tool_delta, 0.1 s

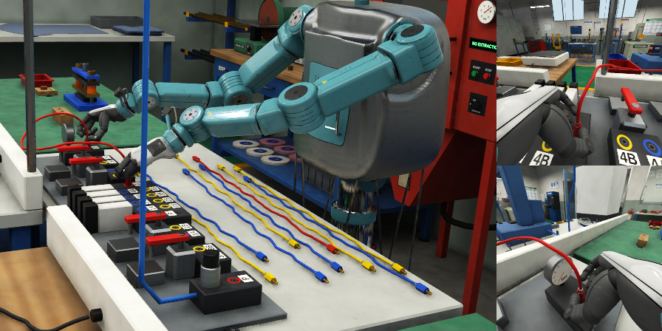R -443 557 2098, -44 76 -47, -74 0 68, 17, tips 17 25 107, 17 69 107, 7 44 74. L -273 558 1781, -54 77 34, 53 0 85, 16, tips 17 -25 106, 17 -69 108, 6 -43 74. Base. Camera 633, 2 28 96, 100 -6 0

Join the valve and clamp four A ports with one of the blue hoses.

R499500493500500500499t500500500i500500500m500500500 L499500493500500500499t500500500i500500500m500500500 B500500500
